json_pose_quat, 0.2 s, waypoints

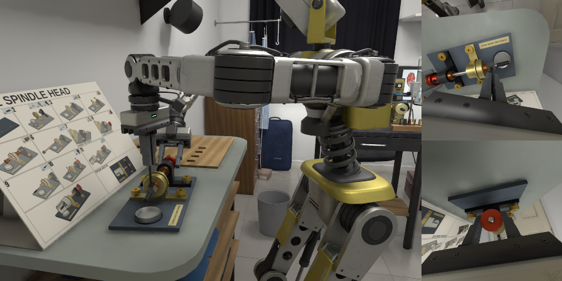R 452 -99 924, 17 74 -65, -98 21 -2, 43. L 494 93 1001, 0 0 -100, 63 78 0, 4. Base. Camera 434 789 1229, -12 -96 -26, -99 13 -2
{"right": {"position": [0.452, -0.099, 0.924], "rotation": [0.329, -0.575, 0.704, 0.254], "gripper": 0.043}, "left": {"position": [0.494, 0.093, 1.001], "rotation": [0.000, 0.331, 0.944, 0.000], "gripper": 0.004}, "base": [0.000, 0.000, 0.000]}

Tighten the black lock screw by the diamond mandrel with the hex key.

{"right": {"rotation": [0.329, -0.575, 0.705, 0.254], "gripper": 0.033}, "left": {"position": [0.494, 0.093, 1.002], "rotation": [0.000, 0.328, 0.945, 0.000], "gripper": 0.000}}
